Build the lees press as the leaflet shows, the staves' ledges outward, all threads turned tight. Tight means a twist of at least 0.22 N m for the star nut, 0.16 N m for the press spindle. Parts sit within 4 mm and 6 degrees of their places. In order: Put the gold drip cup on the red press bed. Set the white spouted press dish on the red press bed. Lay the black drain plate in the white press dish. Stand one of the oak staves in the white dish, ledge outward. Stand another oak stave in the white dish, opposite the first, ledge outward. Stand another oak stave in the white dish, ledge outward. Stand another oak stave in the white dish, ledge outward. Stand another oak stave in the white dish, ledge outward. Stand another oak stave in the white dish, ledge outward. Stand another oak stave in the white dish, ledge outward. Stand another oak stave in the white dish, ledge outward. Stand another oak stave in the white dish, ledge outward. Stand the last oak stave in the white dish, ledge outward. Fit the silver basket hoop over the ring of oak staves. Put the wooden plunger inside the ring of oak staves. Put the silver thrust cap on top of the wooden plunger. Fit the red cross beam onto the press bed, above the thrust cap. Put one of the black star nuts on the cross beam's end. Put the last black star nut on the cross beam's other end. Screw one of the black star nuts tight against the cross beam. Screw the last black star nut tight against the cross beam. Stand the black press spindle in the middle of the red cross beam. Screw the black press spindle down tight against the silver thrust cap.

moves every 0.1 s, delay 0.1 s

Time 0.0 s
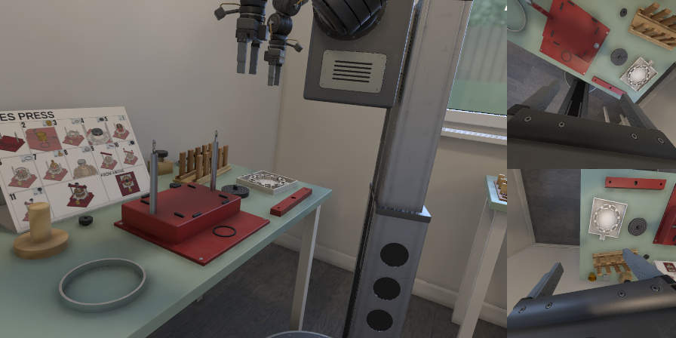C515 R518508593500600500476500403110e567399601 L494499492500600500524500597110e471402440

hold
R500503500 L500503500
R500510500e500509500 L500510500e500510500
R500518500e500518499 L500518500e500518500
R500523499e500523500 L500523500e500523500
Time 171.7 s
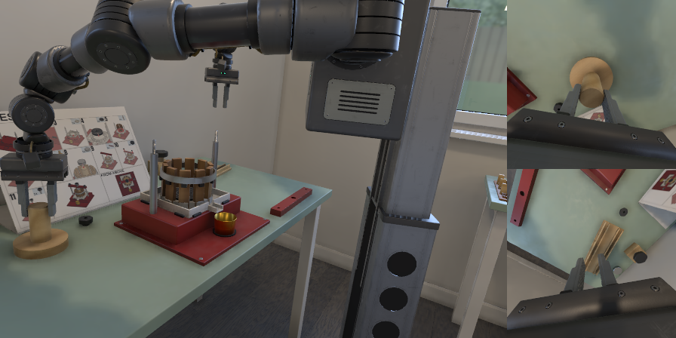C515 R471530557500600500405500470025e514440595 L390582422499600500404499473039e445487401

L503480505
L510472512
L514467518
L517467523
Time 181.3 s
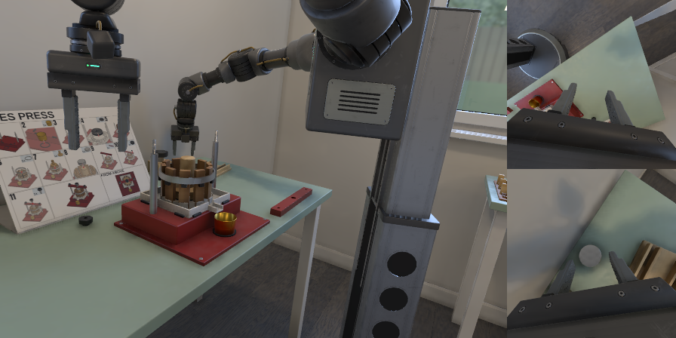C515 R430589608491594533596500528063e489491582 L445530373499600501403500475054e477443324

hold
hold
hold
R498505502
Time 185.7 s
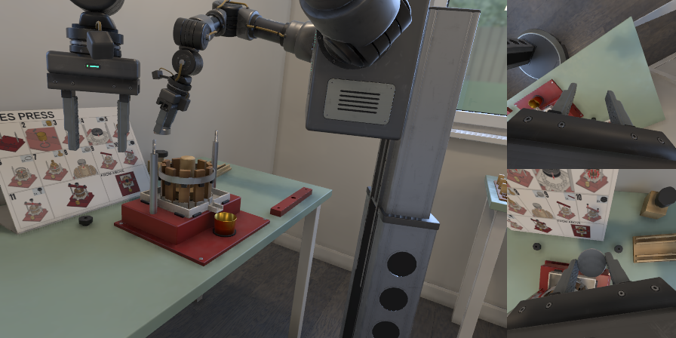C515 R434546507465594506517500599049e472457557 L445530374499600500403500475054e476443324

R537500451500484499500e489492470
R533500456500485500500e489496469
R528500464500488500500e491497472
R521500474499491499500e494499478
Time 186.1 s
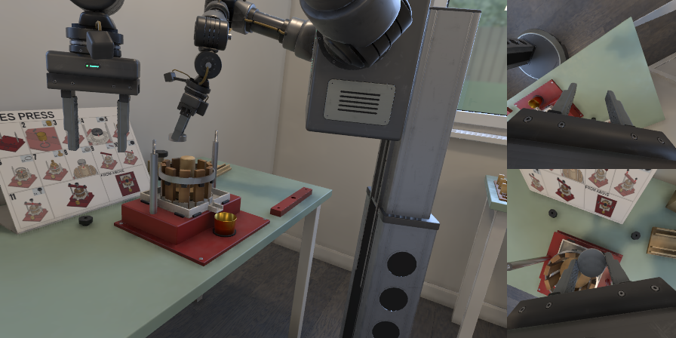C515 R450547488465594498493499600049e468452543 L445530373499600501403500475054e477443324

R516501479499493499500
R515501481500493500500
R515502482500493500500
R514503481500494500500
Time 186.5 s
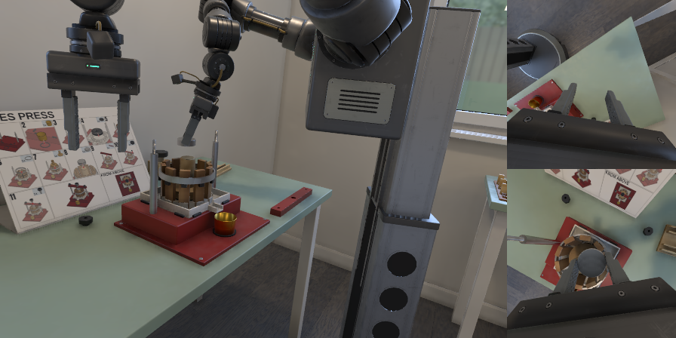C515 R457547479466594494482500598049e465452534 L445530374499600501403500475054e476443324

R512506484500495500500
R509508489500496500500
R506507493
R503503497500499500500
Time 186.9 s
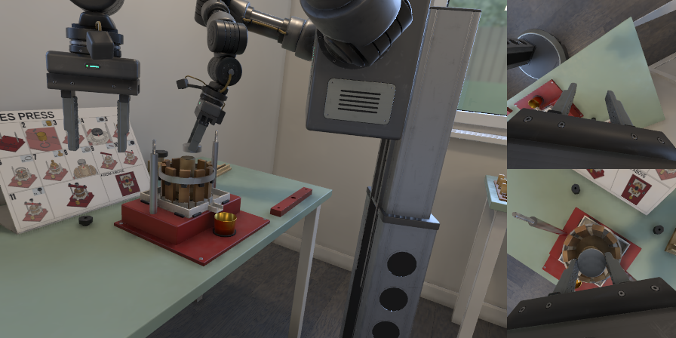C515 R462550473467594492476500597049e464454527 L445530373499600501403500475054e476443324

hold
hold
hold
hold
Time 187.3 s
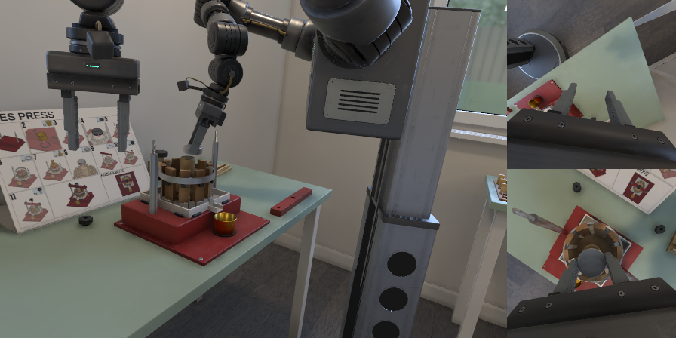C515 R462550473467594492475500597049e464455526 L445530373499600501403499475054e476443324

R496503500
R492506499
R492506499499500500500
R495503499
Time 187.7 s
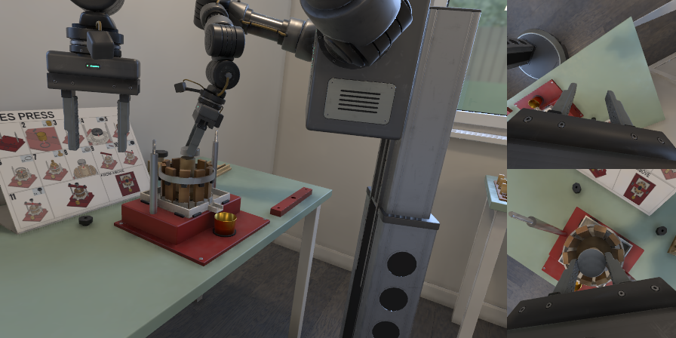C515 R460552472467594492475500597049e463457526 L445530373499600501403499475054e476443324

R498503500
R500504500
R501506500
R500507500
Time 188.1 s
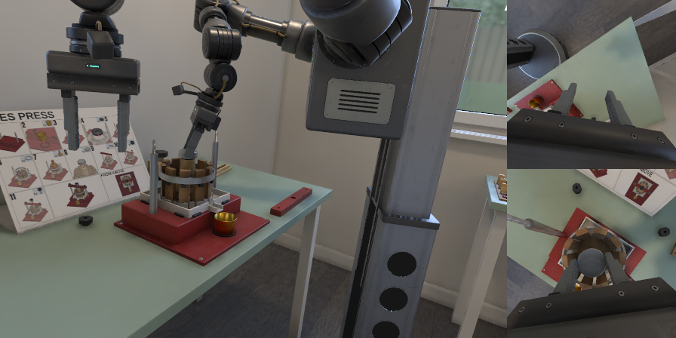C515 R459554472467594491475500597049e463459528 L445530373499600501403499475054e476443324

R500508500
R500507500
R500504500
hold
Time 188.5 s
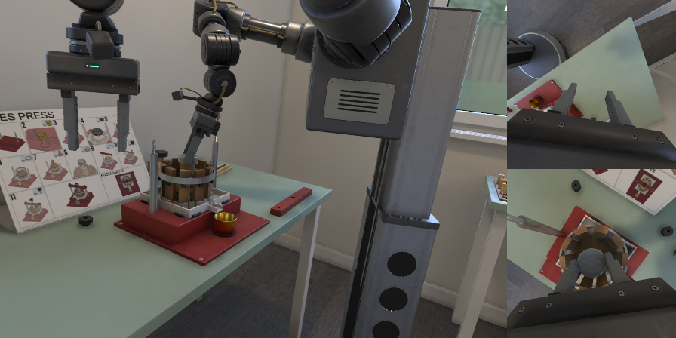C515 R459557472467594491475500597049e462462527 L445530373499600501403500475054e476443324

hold
R500501500500500500514
hold
hold
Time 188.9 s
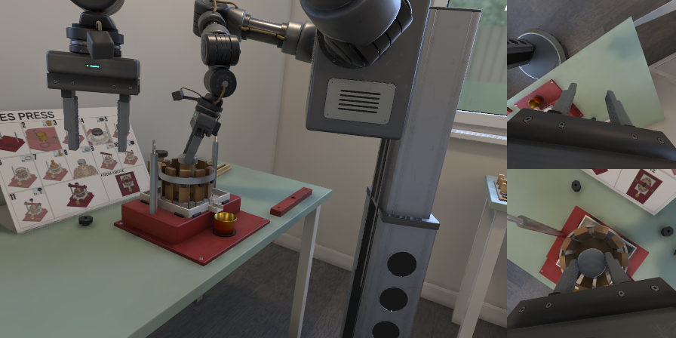C515 R459557472467594491475500597049e462462527 L445530373499600501403499475054e476443324

hold
hold
hold
R501496501
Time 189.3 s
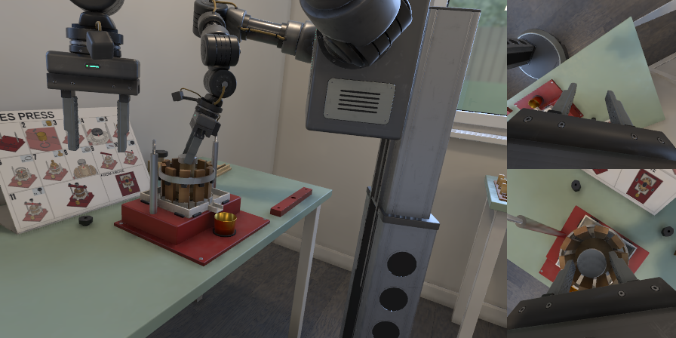C515 R459557472467594491475500597063e462462527 L445530373499600501403500475054e476443324

R501491501
R500488500500499500500
R500487500500498499500
R501487501501493498500
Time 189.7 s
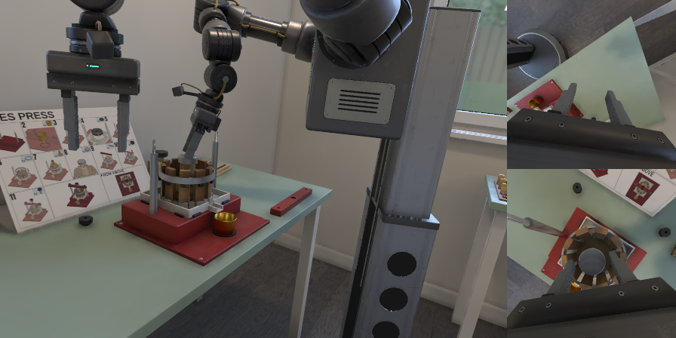C515 R459554472467594491474500597063e463460528 L445530373499600501403500475054e476443324

R503485503502485496500e506486518
R506484508503476494500e509486529
R509481514504468493500e512486537
R511479519505464492500e514485537
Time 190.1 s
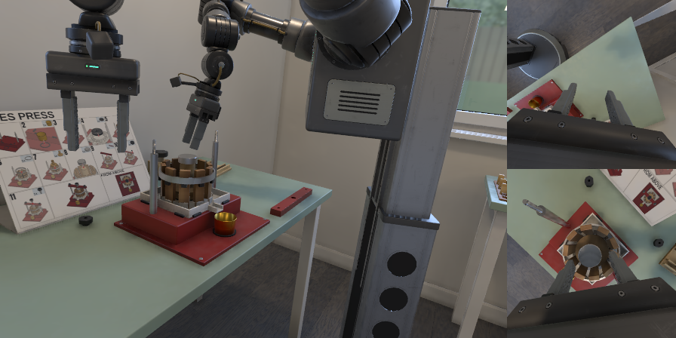C515 R461547474476596487450499586063e465454535 L445530373499600501403500475054e477443324

R513478523506462492500e515483531
R513478525508461493500e514481523
R512479525509461494500e513479514
R511480524509462495500e512478507
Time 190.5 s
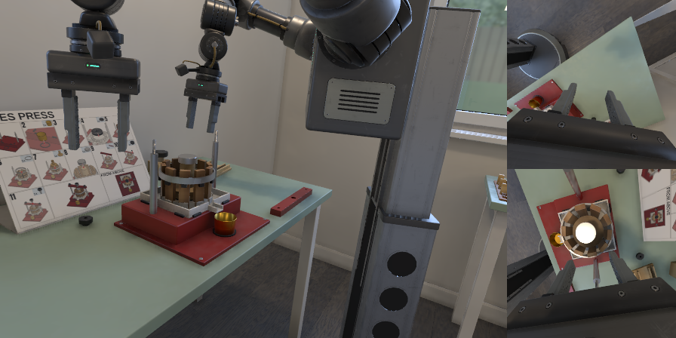C515 R466538484493599488411499546063e471447548 L445530374499600501403500475054e476443324

R510483522509468497500
R507486518507475498500
R505491512505483499500
R502495507503491499500
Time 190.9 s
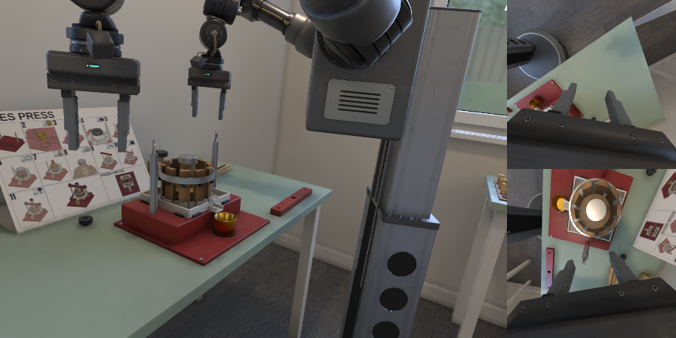C515 R469531493500600498400500504063e475439551 L445530373499600501403499475054e477443324

hold
hold
R500500500500500500500
hold
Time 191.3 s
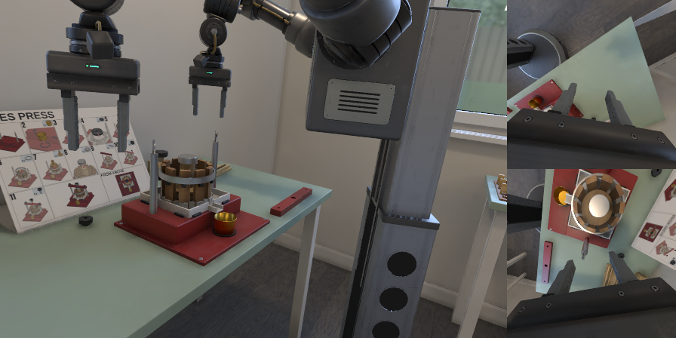C515 R469530494501600500400501499063e476437551 L445530373499600501403500475054e477443324

B498500497
B493500487
R501500500 B487500472
L502498502 B480501459
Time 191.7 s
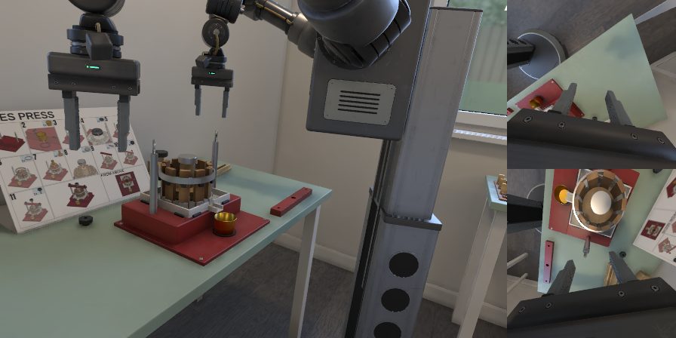C515 R472530496501600500400501502063e479437552 L444530376500600501402500478054e476443325

R503499502 L502498503499501500500 B474501448
R504499502 B470502441
R502499501 L501499500500500500500 B466502433
B465502432
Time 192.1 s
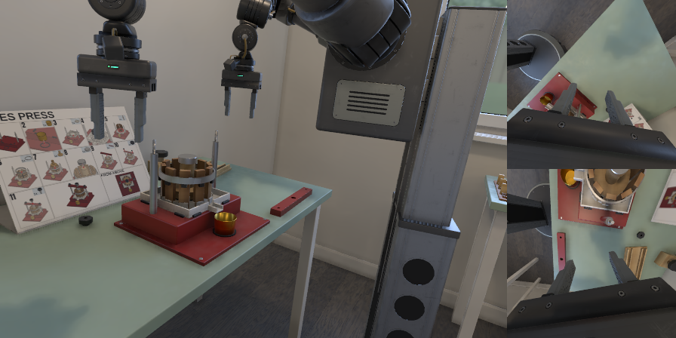C515 R494530509501600499402501519063e507437562 L445530396500600500400500496054e467443339

B465502431
R500500499 B466502431
B470502438
B474501448
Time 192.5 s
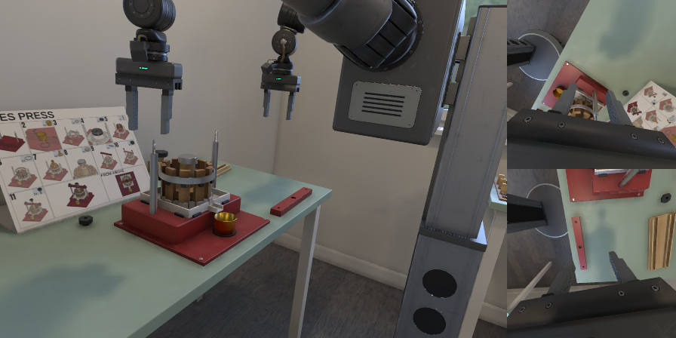C515 R523530519500600499408501539063e547437568 L452530418500600500401500517054e461443358

B480501461
L498502498 B486500473
R497500498 B494500486
L498501498
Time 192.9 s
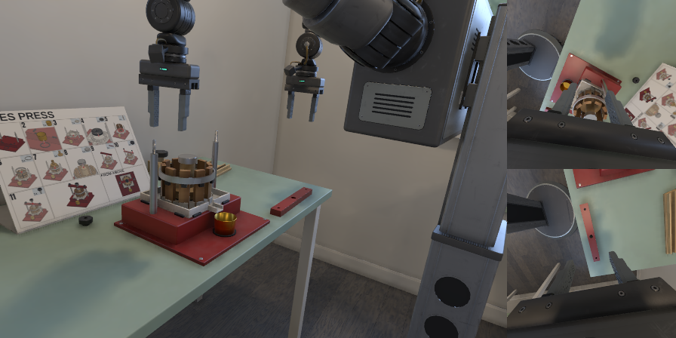C515 R538530521500600499413500549063e571437568 L457530429500600500404500527054e459443370

hold
hold
hold
L502499500
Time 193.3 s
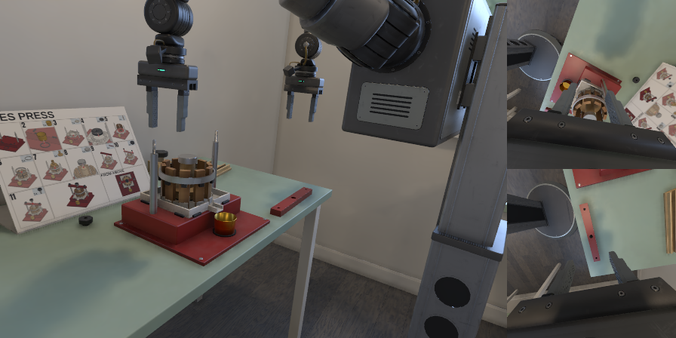C515 R538530521500600499413501549063e572437567 L456530429500600500404500527054e459443370

hold
R499500500
hold
hold
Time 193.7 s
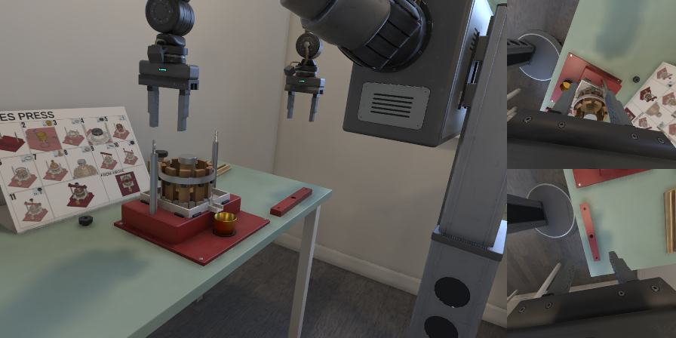C515 R538530521500600499413501549063e572437567 L456530429500600500404500527054e459443371

hold
R501507500500500500486
R502517501
R503533501
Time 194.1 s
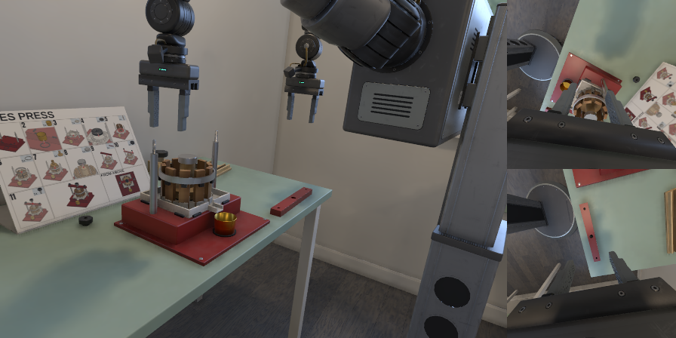C515 R538531521500600499413501549063e571438567 L457530429500600500404500527054e459443371

R503546502
R505558503
R506563503e488550506
R506565503e489552502
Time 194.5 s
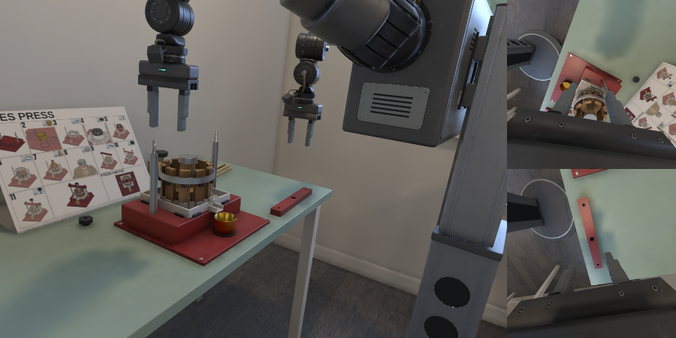C515 R540553522501600499413501549049e566453570 L456530429500600500404500527054e459443371

R506564502501500501500
R506560502
R505553502
R503537503
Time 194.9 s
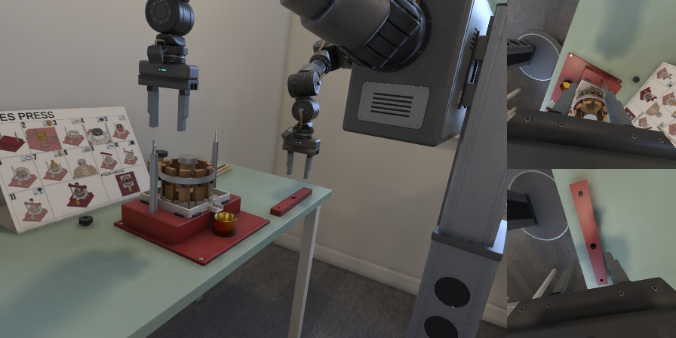C515 R542580523501600500413501549049e563476570 L456530429500600500404500527054e459443371

R502524501
R501511500
hold
hold
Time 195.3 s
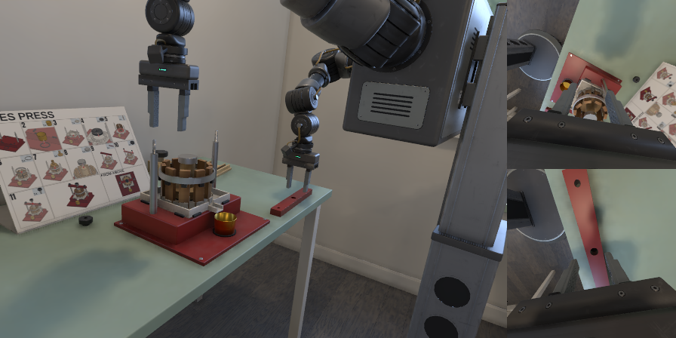C515 R543589524500600500413500549049e563486570 L457530429500600500404500527054e459443371

hold
hold
R498505501
R497511501
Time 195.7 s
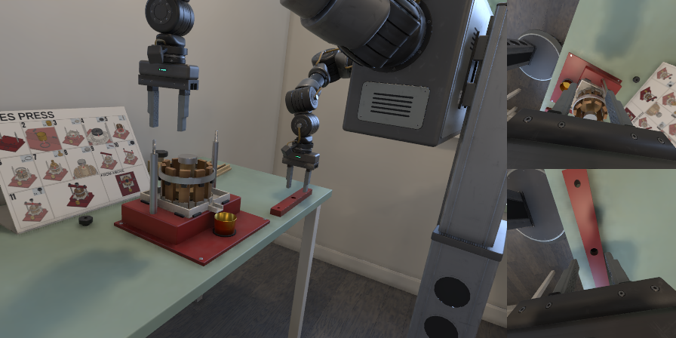C515 R543589524500600500413500549049e564486570 L457530429500600500404500527054e459443371

R496519500
R496524501500499501500
R498522501
R500515500
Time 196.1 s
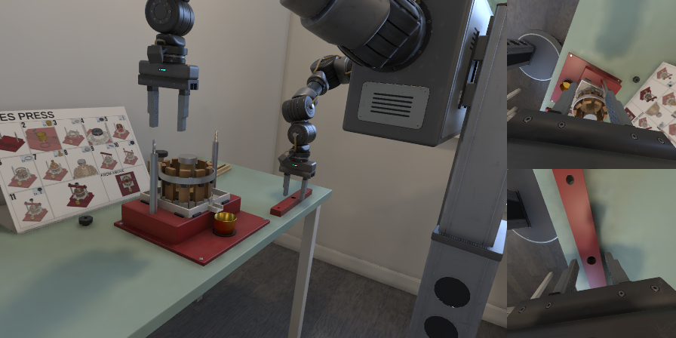C515 R541597524500600500413500548049e563492569 L456530429500600500404500527054e459443371

R500507500
hold
R500500500
hold
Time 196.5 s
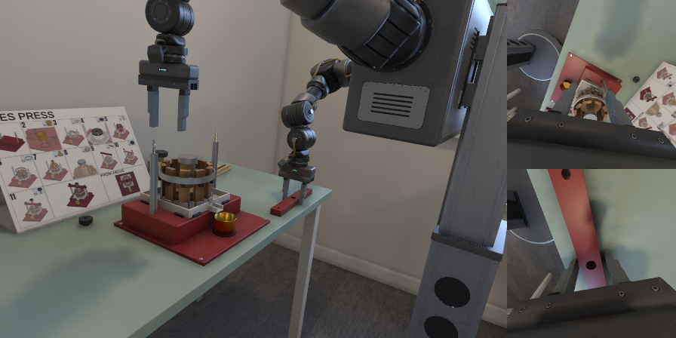C515 R541600524499600500413499548049e564495569 L457530429500600500404500527054e459443371

hold
R500500500500500500460
R500500500500500500460
R500500500500500500460
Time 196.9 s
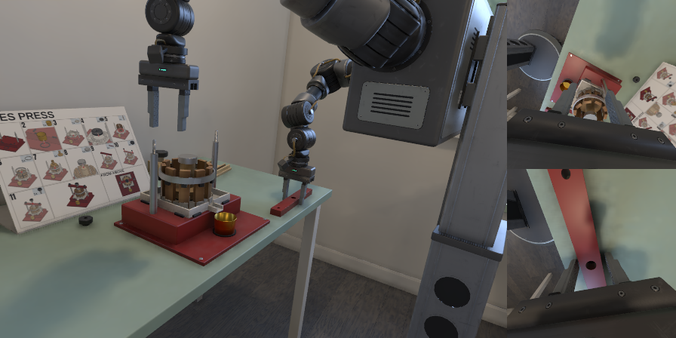C515 R541600524499600500413499548048e564495569 L457530429500600500404500527054e459443371

R500500500500500500460
R500500500
hold
R500496500
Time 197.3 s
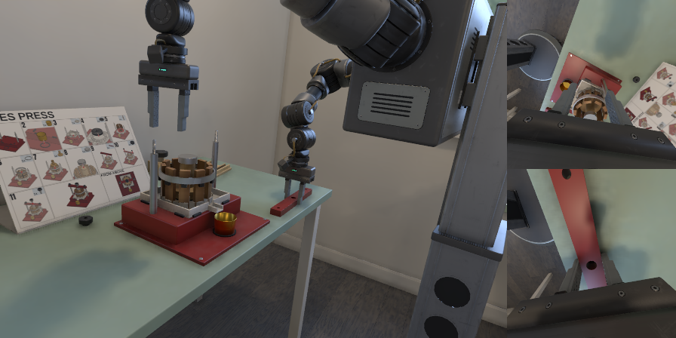C515 R541600524500600500413500548036e564495569 L457530429500600500404500527054e459443371

R500490500500501500500
R496477496500503500500e494481500
R490464490500506500500e488470497
R484452484500508500500
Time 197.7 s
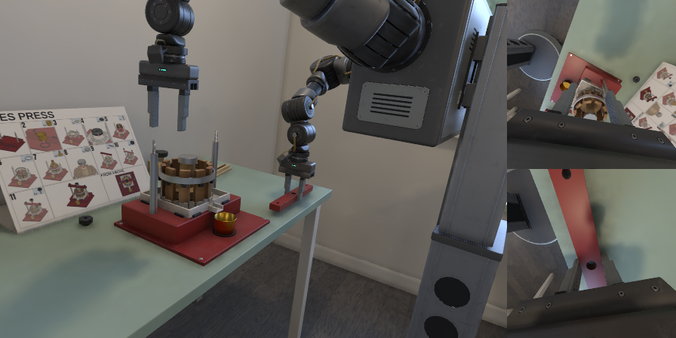C515 R540596524500600500414500550036e563492569 L456530429500600500404500527054e459443371

R480446480500509500500
R477445478500510500500
R476445477500510500500
R476445477500509500500
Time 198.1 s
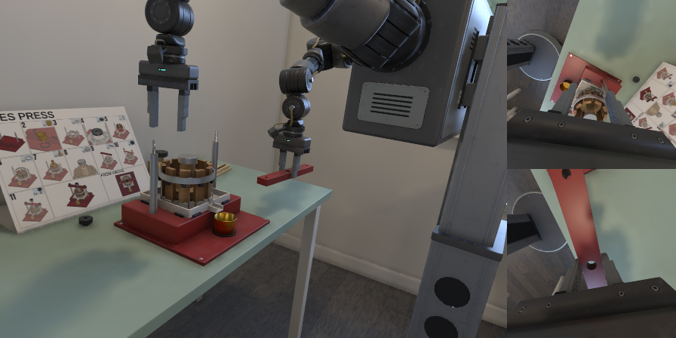C515 R532575516499600500421500562036e556476564 L456530429500600500404500527054e459443371

R476444476500510500500
R476444476499510500500e488455474
R476445476499510500500e492447472
R477447477500510500500e494452472
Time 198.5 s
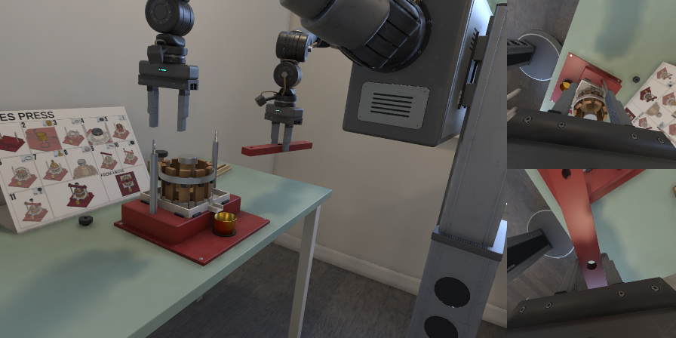C515 R522549504500600500433500574036e550458554 L456530429500600500404500527054e459443371

R479452480500509500500e496463474
R484463484500506500500e499475482
R490474490500504501500e500484488
R495485495500503501500e500491494
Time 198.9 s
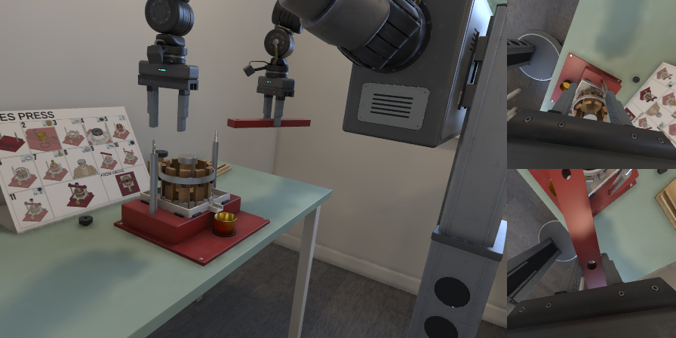C515 R514531496500600500442500581036e548442544 L456530429500600500404500527054e459443371

R498494499e500496498
Re500499499
R500499500
hold
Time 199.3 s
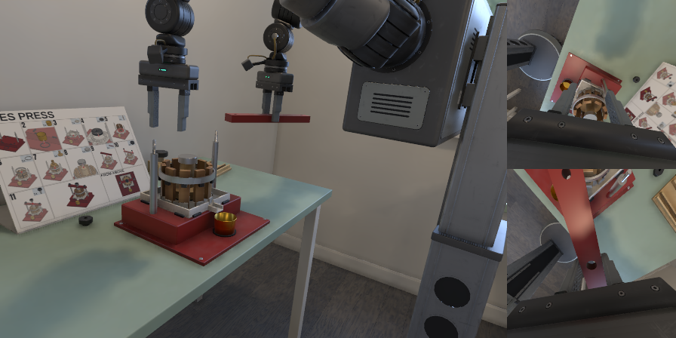C515 R513529495500600500443500582036e548440542 L456530429500600500404500527054e459443371

B503500504
B510500515
B520501531
B530501546
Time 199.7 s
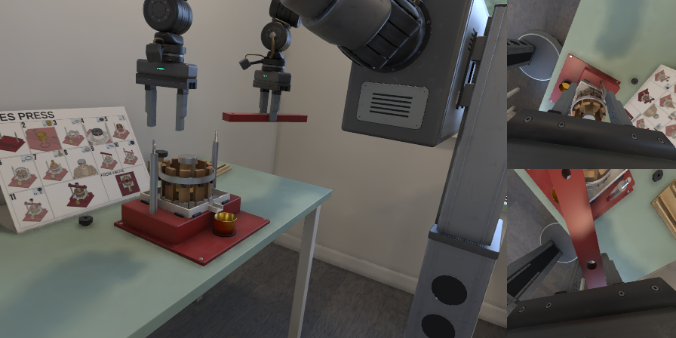C515 R511529495499600500442500581036e545440542 L456529428500600500403499526054e458443369

R496500499 L496502499 B538502557
R496500499500499499500 L497502498 B543502565
B545503567
R501497499500500500500 B544503566
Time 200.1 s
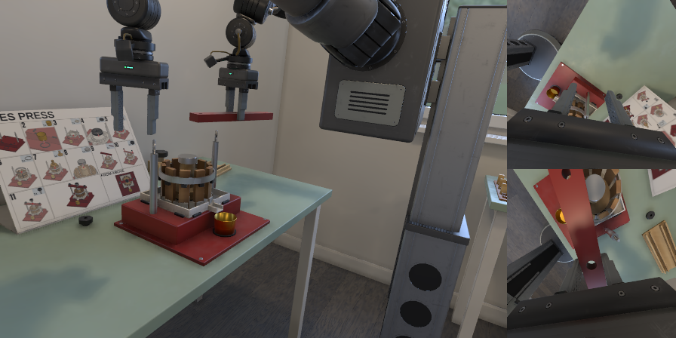C515 R485529487500600500427501568036e514440540 L444530410500600500400500507054e459443355

B541503562
B534502551
R502498500 B526501538
B516501523
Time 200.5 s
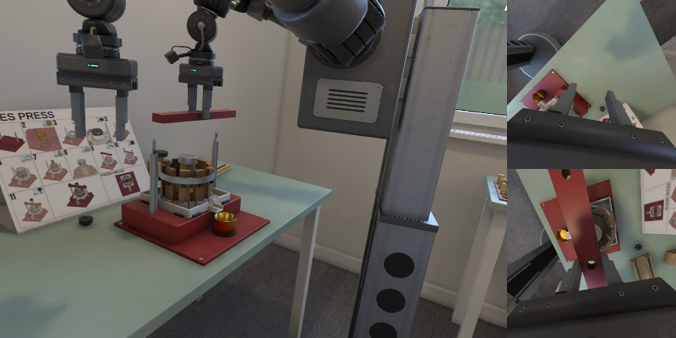C515 R463529475501600500416501554036e482440532 L437530392500600500401500489054e461443340

L503498502
R504497502
R504497502 L503497502
L501499501
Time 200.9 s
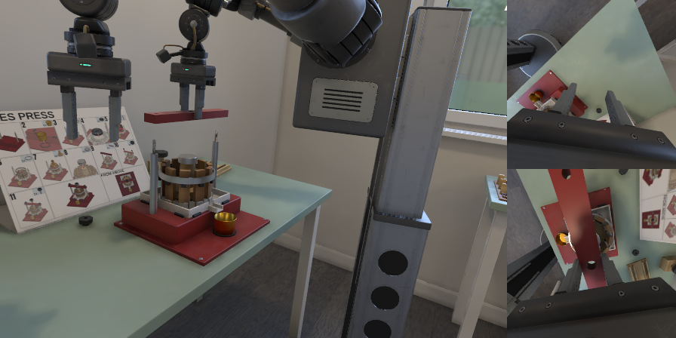C515 R461529473500600500415500552036e474440530 L436530390500600500401500486054e462443337

hold
hold
hold
hold
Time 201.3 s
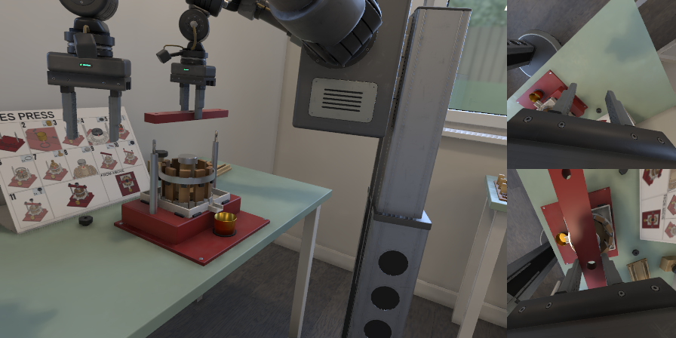C515 R461529473500600500415501552036e475440530 L436530390500600500401500486054e462443337

hold
hold
R498506498
R496514497
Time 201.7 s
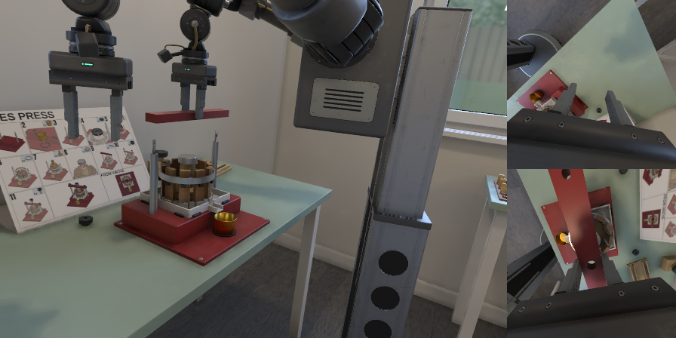C515 R461529473500600499415500552036e475440530 L436530390500600500401500486054e462443337

R497517498500499500500
R499515499
R501509500
hold
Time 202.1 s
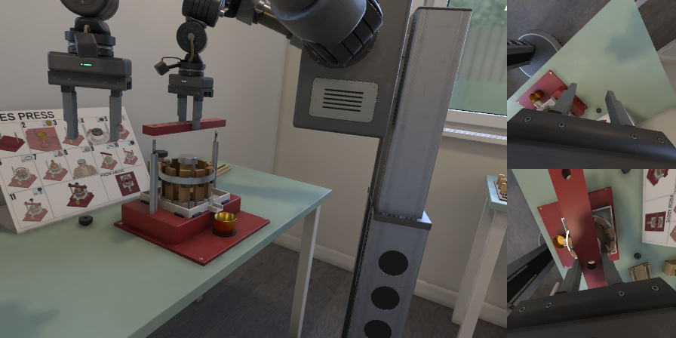C515 R460537472500600500414501551036e473445529 L436530390500600500401500486054e462443337

hold
hold
R500498500
hold
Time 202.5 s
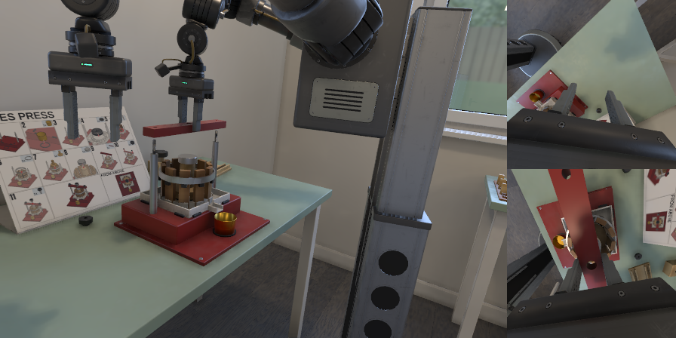C515 R460537472500600499414500551036e472446529 L436530390500600500401500486054e462443337

hold
hold
R501500499501500501500
R501501498
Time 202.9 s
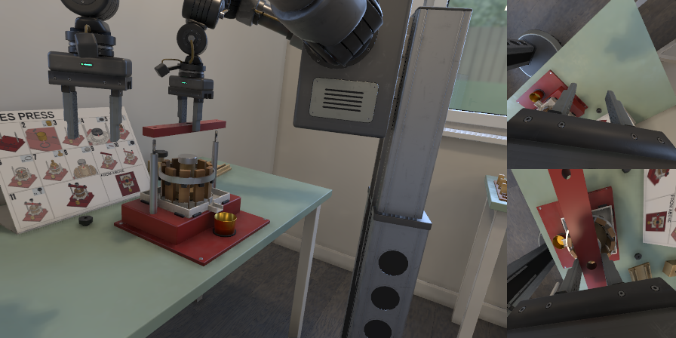C515 R460537472500600500414500551036e472446529 L436530390500600500401500486054e462443337

R500502498
R500502499
R501505500
R501506501
